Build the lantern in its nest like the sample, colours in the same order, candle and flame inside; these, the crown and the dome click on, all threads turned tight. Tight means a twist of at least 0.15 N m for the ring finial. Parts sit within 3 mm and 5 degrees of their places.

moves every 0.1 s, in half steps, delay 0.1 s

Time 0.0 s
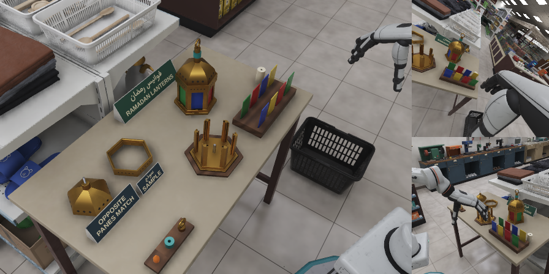C548 R642685480500600500439500579136t521485675i530648677m506649678r482650673l460647646e664624353

hold
Ri499500500m500498500
Ri497500500m500473498r500485502l500497502
Ri494500500m501437479r501441491l502469509
Ri493500499m502424446r502417458l509424494
Rm503447440r503432425l510415454
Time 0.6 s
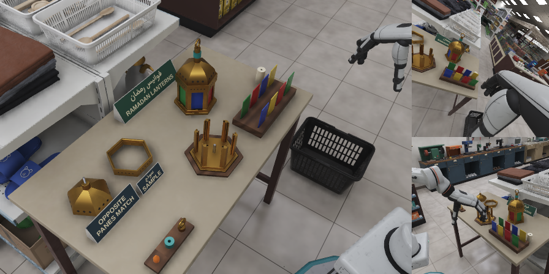C548 R642685480500600500439500579117t521484675i525648677m506597665r483605669l462624654e664624353

Rm502479459r502471436l506448436
Rm501496485r501495468l501487452
R500500500m500499492r501500493l500502483
Rm500500493r501500497l501501496
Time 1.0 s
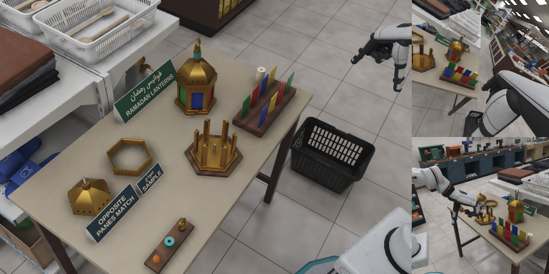C548 R642685480500600500439500579097t521484675i522643678m509562612r485557596l469553593e664624353

Rm500500495l501500497 B504500505
Rl501500497 B515501517
B531503532
Rl500501498 B544505546
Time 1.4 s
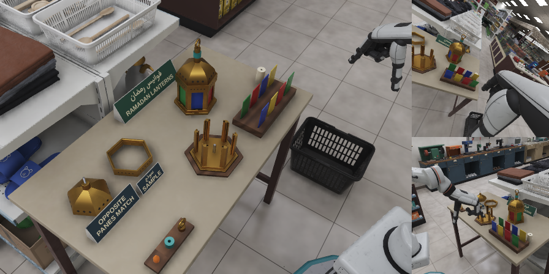C548 R636685481499600500436499577097t521484675i522643678m509562606r486557594l470554587e660624358

B553507556
B557507561
B557507561
B552506556
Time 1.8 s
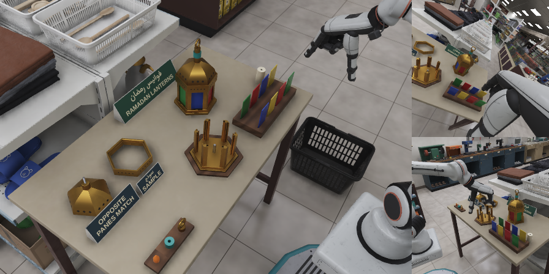C548 R603685489499600500426500567097t521484675i522643678m509562606r486557594l470555585e647624369

B543505547
B531504535
B516502518
hold
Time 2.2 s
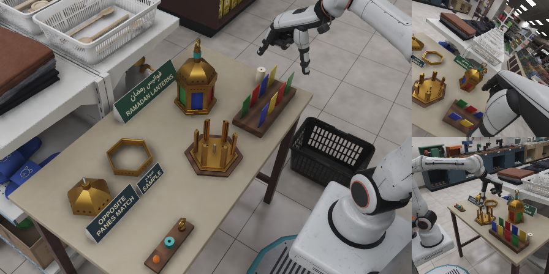C548 R568686491501600500417501555097t521484675i522643678m509562606r486557594l470555585e630624379

hold
hold
hold
hold
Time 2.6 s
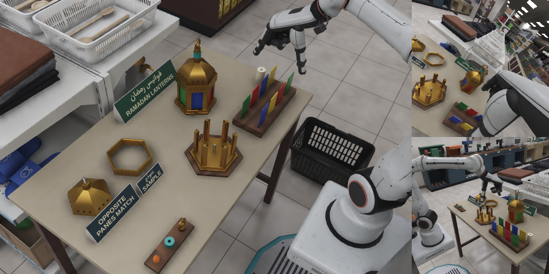C548 R569685491500600500416500555097t521484675i522643678m509562606r486557594l470555585e631624379

hold
hold
R500504500
R500518500e500518500
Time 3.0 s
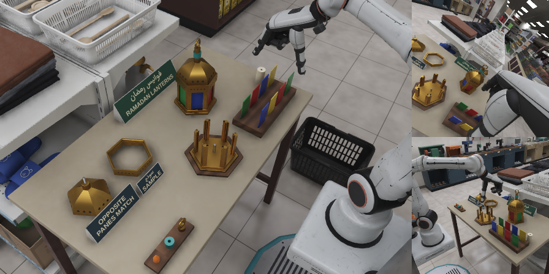C548 R568686491500600500417500555097t521484675i522643678m509562606r486557594l470555585e631624379

R500534500e500536500
R502546499e500544500
R502550499e500542500
R500546500e500540500
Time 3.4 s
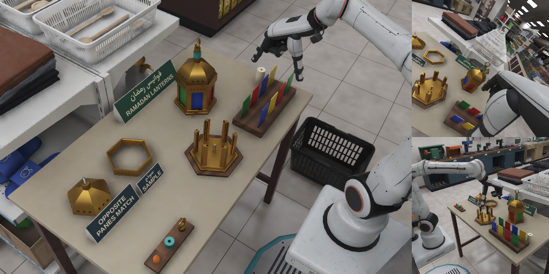C548 R568695491500600500416500555097t521484675i522643678m509562606r486557594l470555585e631632379

R500542500e500540500
R500538500e500540500
R502532499e500542500
R502518499e500536500
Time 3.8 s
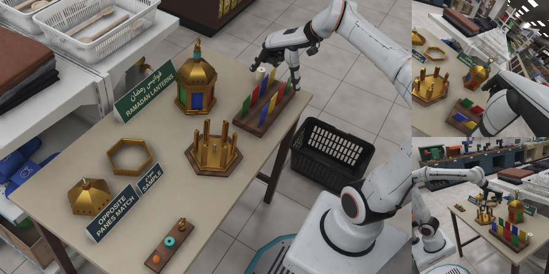C548 R568704491500600500416500555097t521484675i522643678m509562606r486557594l470555585e631641379

hold
hold
hold
hold
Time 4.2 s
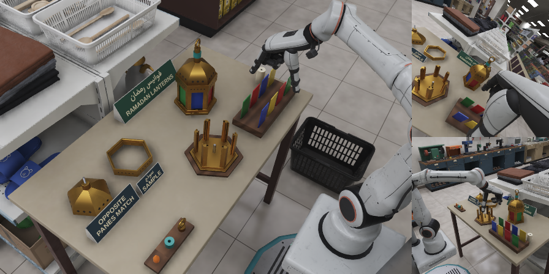C548 R568704491500600500416500555097t521484675i522643678m509562606r486557594l470555585e631643379

hold
R501500517500506500500t500505501i500496500
R501500540500514500500t500511501i500491500
R504508568500524500500t500514501i500492499
R506516588500532500500t500513500i500494498
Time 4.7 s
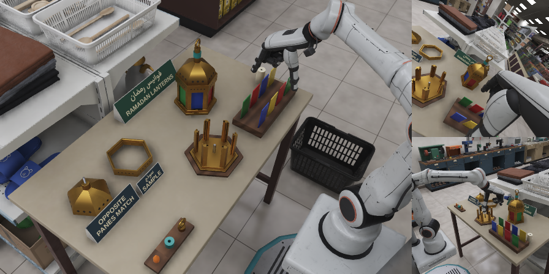C548 R569705497500600500421500561084t522493677i522634680m509562606r486557594l470555585e629642384

R504524600502538499500t500512500i500493499
R504530604502540499500t500513500i500489500
R506534604504538500500t500513500i500487500
R507536601504538500500t500511500i500487500
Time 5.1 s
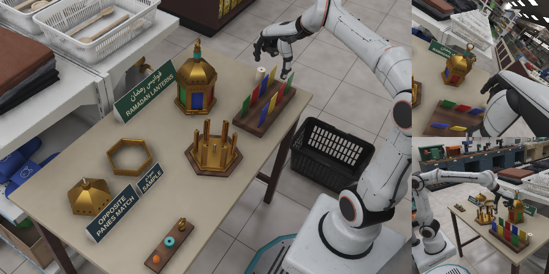C548 R569709515500600498438502578065t522507677i522625678m509562606r486557594l470555585e625642395

R506540599504540500500t500510500i500487500
R503544598504540500500t500510500i500488500
R503550596504538498500t500510500i500488500
R503556592506538498500t500509500i500495500
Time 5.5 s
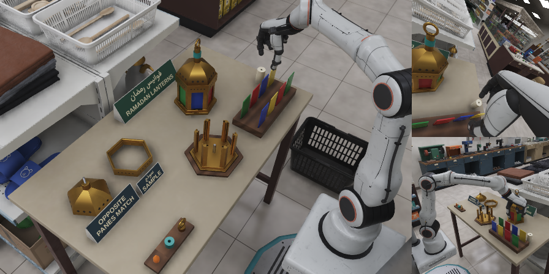C548 R571720540499600498466502594040t522523677i522607678m509562605r486557594l470555585e618646416

R504564583506538498500t500509500i500496500
R504570574504538500500t500502499i500495499
R503572555504534500500t501517496i502478495m500500497r499501497l501501497
R501566534504528498500t500502500i499498500m500501500r499500500l501500500
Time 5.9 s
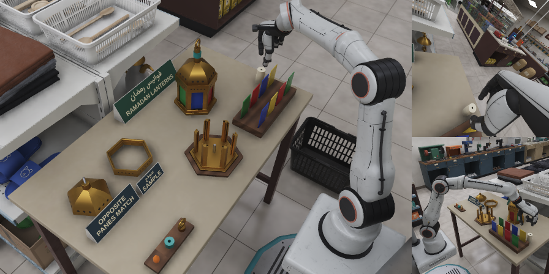C548 R571732556500600498491502600028t522532676i522601678m509562605r486557594l470555585e614652428

R499548513504518498500t501516497i501489497m500500499r500500499l500500499
R501528502504508498500t499494502i498510502m500500502r500500502l500500501
R501510497i499507502
hold
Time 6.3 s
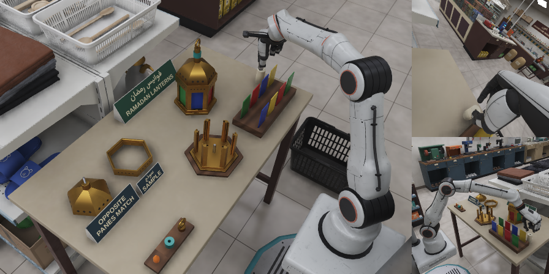C548 R571744561500600499505501600011t522543674i523590676m509562604r486557592l470556584e611655433

hold
hold
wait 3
R502496495
hold
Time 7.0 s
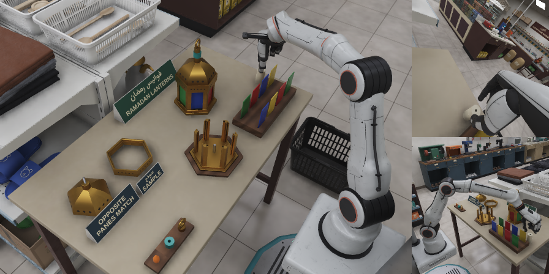C548 R571744561500600500505500600025t521534677i522599678m509562605r486557594l470556584e611655433

hold
hold
R508510499
R513522499
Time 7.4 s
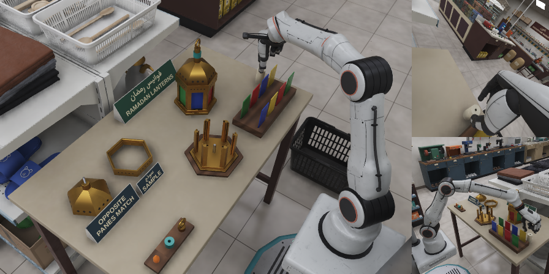C548 R572744560500600500505500600025t521534677i522599678m509562605r486557594l470556584e611655433

R512532497
R506532498t500503500i499497500
R501524497t500506500i499495500
R501514497i500494500
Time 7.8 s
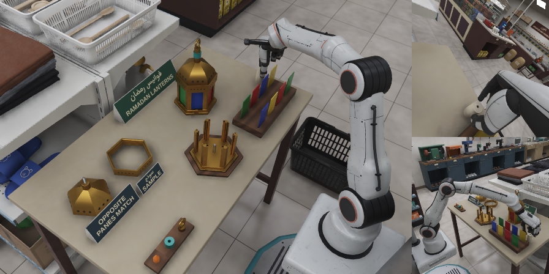C548 R573751560500600499505501600021t521537677i521597678m509562605r486557594l470556584e611656434

R499504498t500504500i500494500
Rt500504500i500494500
Rt501500500i500498499
R501500497t501509498i501490497m500500498r500500498l501500498
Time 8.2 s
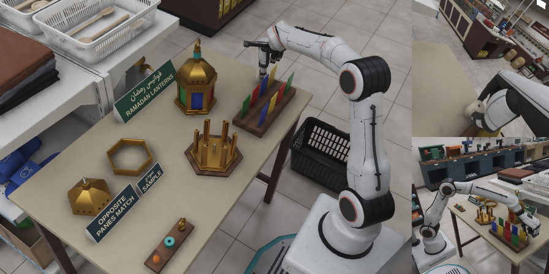C548 R573752560500600500505500600016t521540677i521592679m509562605r486557594l470556584e611656435

Rt502519495i503481494m500499495r500500496l501500496
Rt502525492i504476492r500500496
Rm500500495r500500496l501501496
Rt502524492i504476492m500500495r500500496l501501496
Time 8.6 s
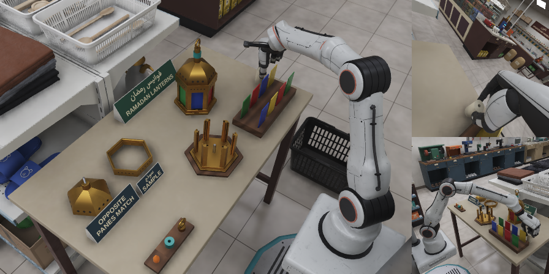C548 R573752560500600500505500600013t522542676i522591678m509561601r486557590l470556581e611656435

R501494497t502524493r500501496
R498478496500498500500m500500496r500501496l500501497
R494458492501494502500m500500496r500501496l500501497
R481436475501486502500
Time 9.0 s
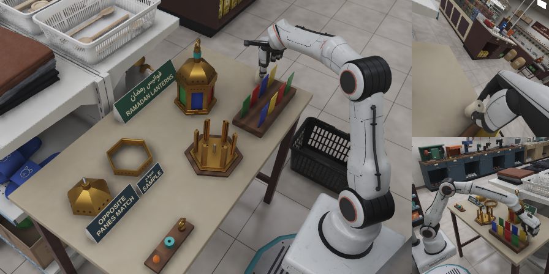C548 R573748560500600500503500600013t521542676i522591678m509561594r486558584l470558576e611655433

R465424456500478500500m500501496r499501497l500501497
R450426441500474500500
R445434434500474500500m500501497r500502498l500501498
R440442427500474500500m500502498
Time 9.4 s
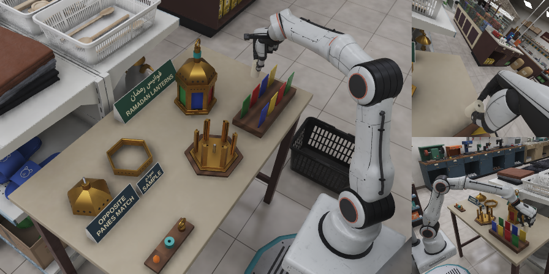C548 R565735551500600501488499599014t521542676i522591678m509562591r486558581l469559573e613651426

R439448425498474501500
R440456421498474501500r499502499
R440458417498474501500
R443462413498472501500
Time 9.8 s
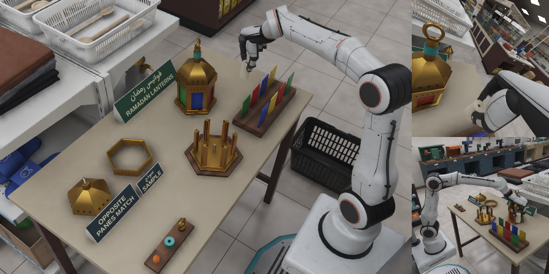C548 R550724532500600501466499594015t521542676i522591678m509564589r486561580l469559572e615646412

R445466414498474501500
R448470409496474502500
R450472404496474502500
R455476402498474501500
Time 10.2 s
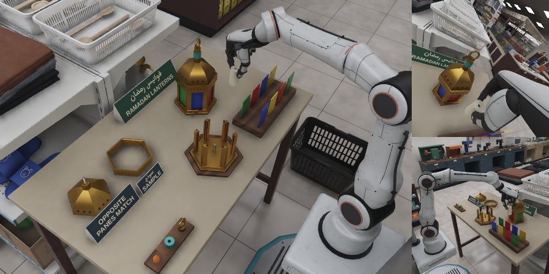C548 R538717513500600501449499586015t521542676i522591678m509564589r486561580l469559572e619643402

R459482400498474501500
R464486400496472502500
R466490397496472502500
R469498394498474501500
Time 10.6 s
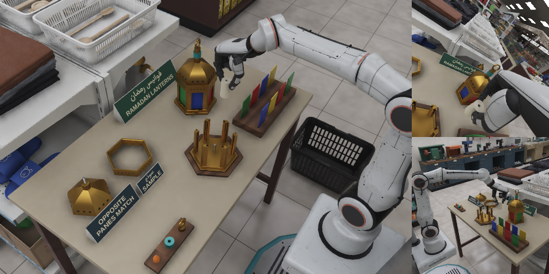C548 R531714494500600502434499575015t521542676i522591678m509564589r486561580l469559572e623642394

R472506395498474501500
R475518398496474500500
R478530399496474500500
R482550414498474501500
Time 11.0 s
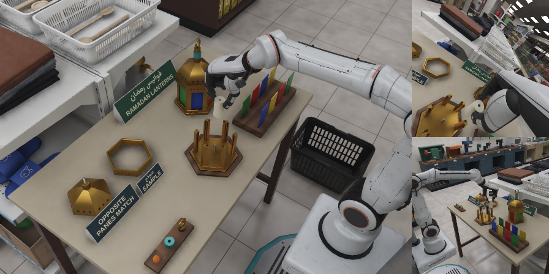C548 R524717469500600502420499560015t521542676i522591678m509564589r486561580l469559572e632642385

R487566432498476501500
R491574458496480500500
R497568482496486502500
R500550496
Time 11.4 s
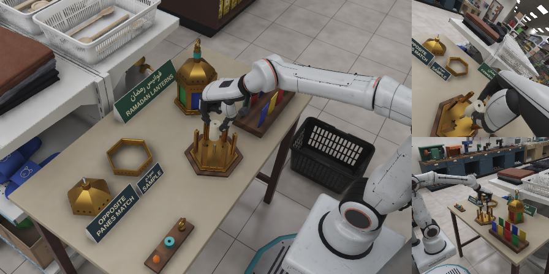C548 R522731459500600501412500547015t521542676i522591678m509564589r486561580l469559572e633642385

R502528499
R503512501
hold
hold
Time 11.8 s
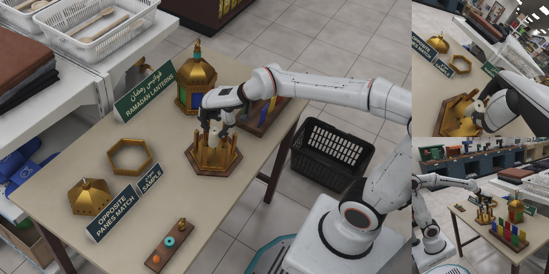C548 R522735459500600501411499547015t521542676i522591678m509564589r486561580l469559572e632642386

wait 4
R501500502
hold
Rt504524493
hold
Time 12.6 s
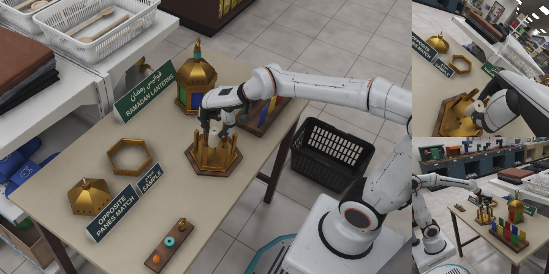C548 R522736459499600501412499547015t521542676i522591678m509564589r486561580l469559572e632642386

hold
R504500500
R507504501
R508506503
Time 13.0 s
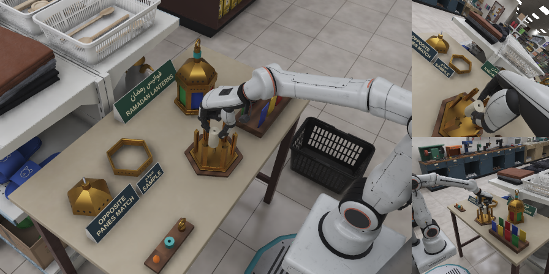C548 R523736459499600501412499547015t523542676i522591678m509564589r486561580l469559572e632642386

R507508501
R504508500
R502508499
R500508500
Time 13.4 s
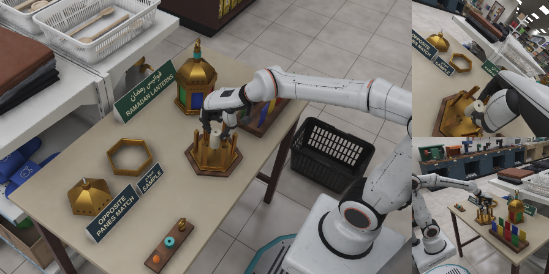C548 R524738460499600501412499547015t523542676i522591678m509564589r486561580l469559572e632642386

R500508500
R502508499
R502506499
hold
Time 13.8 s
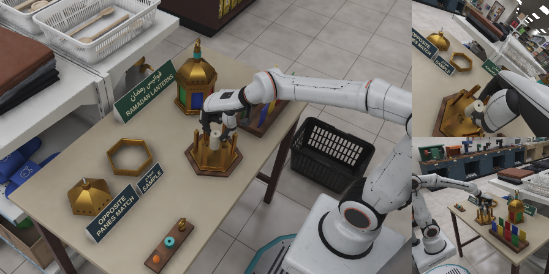C548 R524740460500600501412499547015t523542676i522591678m509564589r486561580l469559572e631642386

hold
R500502500t501524493
R502516499
R502530499
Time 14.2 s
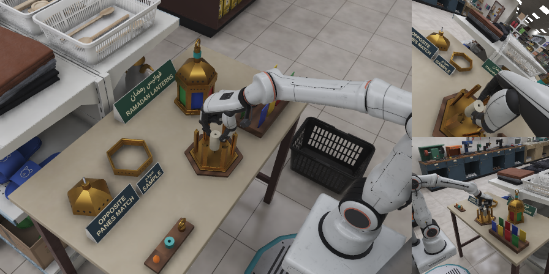C548 R523742459500600501412499547015t522542676i522591678m509564589r486561580l469559572e631642387

R501532502
R501524502
R502516499
R502514499
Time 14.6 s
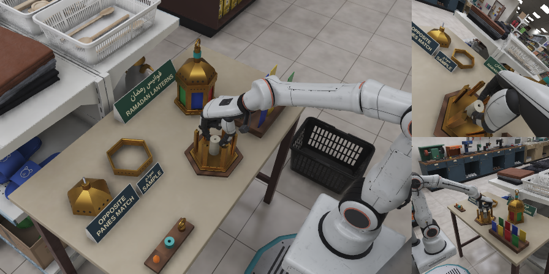C548 R523747460499600501412499547015t522542676i522591678m509564589r486561580l469559572e629642388

R502516499
R502520499
R502526499
R502530499
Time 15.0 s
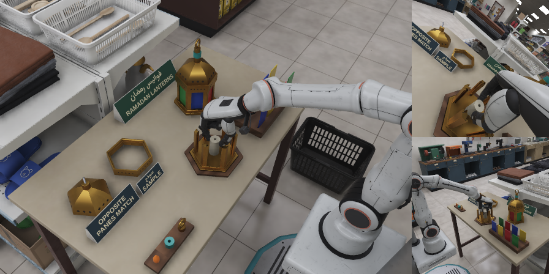C548 R523747460499600501412499547014t522541676i522590678m509564589r486561580l469559572e629642388

R501528497499498498500
R503528497
hold
hold
R503508497t501512497i501488497
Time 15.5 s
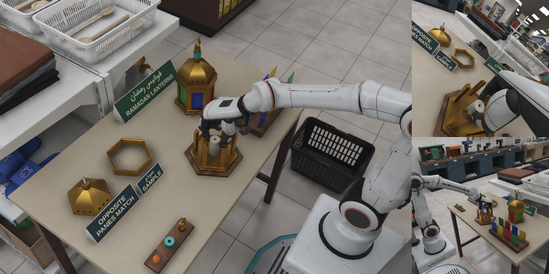C548 R523748460499600501411498546015t521541676i522590677m509564589r486561580l469559572e629642389

R503492497t500499500i500499500
R502490499i500501500
Rt501498500
Rt500498500i500500499
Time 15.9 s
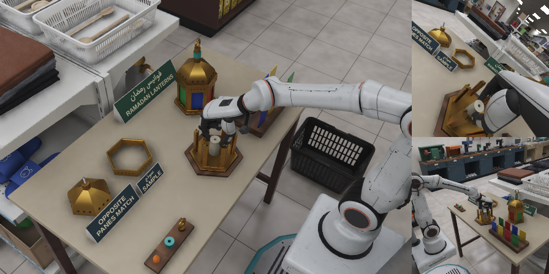C548 R523747460500600501411499546018t521539676i522593678m509564589r486561580l469559572e629642388

Rt500498500i501500500
R502496499i501500500
R502484499
R500466500
